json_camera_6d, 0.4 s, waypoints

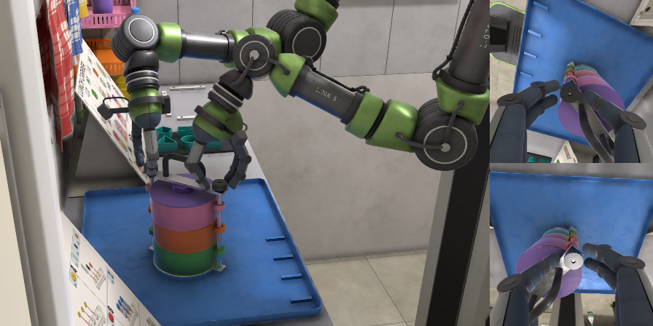R -184 2 1227, -2 89 45, -32 -43 84, 32, tips 0 -25 145, 12 23 146, -12 25 146. L -49 32 1173, -2 89 45, -89 19 -41, 33, tips 0 25 145, 12 -24 147, -12 -26 147. Base. Camera 761, 2 -89 -45
{"right": {"position": [-0.184, 0.002, 1.227], "rotation": [-0.948, 0.130, -0.292, -0.319, -0.432, 0.844], "gripper": 0.032, "thumb": [0.000, -0.025, 0.145], "index": [0.012, 0.023, 0.146], "middle": [-0.012, 0.025, 0.146]}, "left": {"position": [-0.049, 0.032, 1.173], "rotation": [0.454, 0.407, -0.793, -0.891, 0.192, -0.411], "gripper": 0.033, "thumb": [0.000, 0.025, 0.145], "index": [0.012, -0.024, 0.147], "middle": [-0.012, -0.026, 0.147]}, "base": [0.000, 0.000, 0.000]}

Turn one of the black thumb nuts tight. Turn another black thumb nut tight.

{"right": {"position": [-0.180, 0.002, 1.229], "rotation": [-0.952, 0.118, -0.284, -0.307, -0.430, 0.849], "gripper": 0.009, "thumb": [0.000, -0.012, 0.145], "index": [0.012, 0.012, 0.146], "middle": [-0.012, 0.013, 0.146]}, "left": {"position": [-0.048, 0.034, 1.172], "rotation": [0.453, 0.408, -0.793, -0.892, 0.192, -0.410], "gripper": 0.004, "thumb": [0.000, 0.013, 0.146], "index": [0.012, -0.012, 0.147], "middle": [-0.012, -0.012, 0.147]}, "base": [0.000, 0.000, -0.001]}
